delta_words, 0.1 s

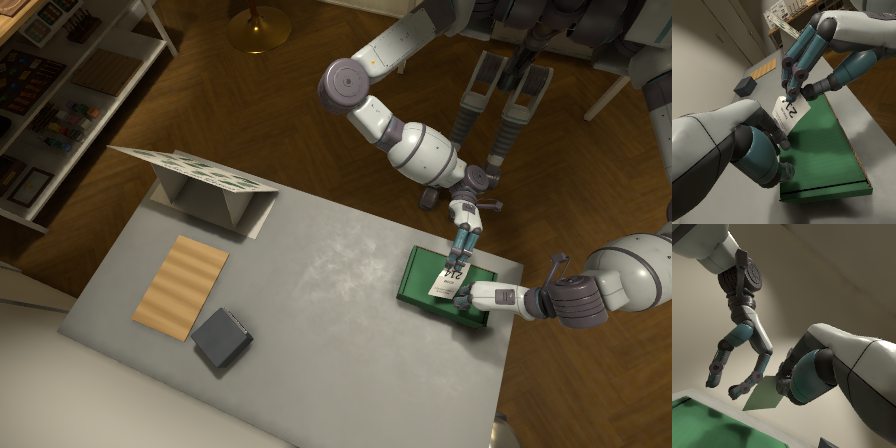R 267 859 235, -33 40 -85, -15 -92 -37, 0, tips 21 49 152, 30 63 154, 6 62 153. L 323 910 147, 0 100 1, 99 0 -13, 24, tips 21 -36 153, 30 -80 155, 6 -80 154. Base. Camera 1893, -4 93 38, 100 5 0

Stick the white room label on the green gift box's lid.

R left 3 down 5 tipnear 2 cw 2 tipright 4t502507498i500494498m500499499 L right 0 close 1t500500500i500500500m500500500 B500500500
